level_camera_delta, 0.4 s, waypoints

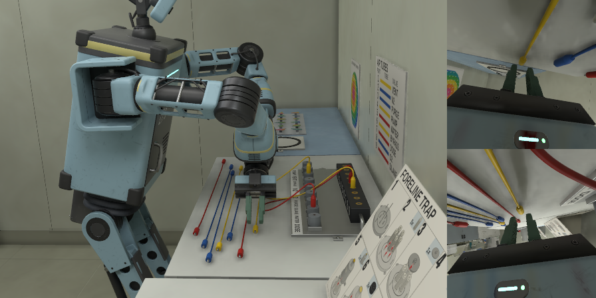R 56 536 1265, -9 62 -78, 99 1 -10, 20. L 125 536 1877, 9 61 79, -99 0 12, 20. Base. Camera 570, -1 26 96, 100 5 0

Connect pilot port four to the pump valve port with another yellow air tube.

R501519500500500500500 L501519500500499500500 B500500500
